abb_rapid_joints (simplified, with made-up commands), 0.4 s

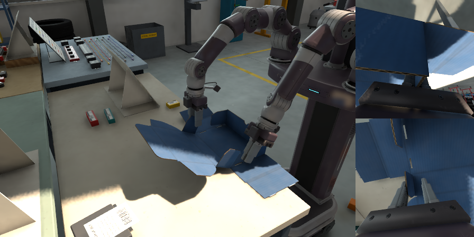R joints -8 52 21 54 -1 54 8, 578 -117 877, 0 -2 -100, -3 100 -2, 37. L joints -13 10 81 62 -112 10 123, 505 122 825, 52 4 -85, -2 100 4, 7. Torso joints 701. Base. Camera 1014 622 1404, -37 -77 -52, -89 45 -3
T_ROB_R: MoveAbsJ [-8.4,52.3,20.8,53.7,-1.5,53.7,7.8], v10, fine, tool0;
T_ROB_R: g_MoveTo 36.7;
T_ROB_L: MoveAbsJ [-13.0,10.3,81.0,62.2,-112.1,9.8,123.2], v10, fine, tool0;
T_ROB_L: g_MoveTo 6.5;
Set_torso [700.8];
Set_base [0.0,0.0,0.0];

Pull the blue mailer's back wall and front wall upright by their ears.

T_ROB_R: MoveAbsJ [-7.2,52.0,21.5,54.7,0.0,54.1,6.6], v40, fine, tool0;
T_ROB_R: g_MoveTo 49.7;
T_ROB_L: MoveAbsJ [-13.0,9.3,82.4,61.6,-112.6,9.8,123.7], v20, fine, tool0;
T_ROB_L: g_MoveTo 6.1;
Set_torso [700.0];
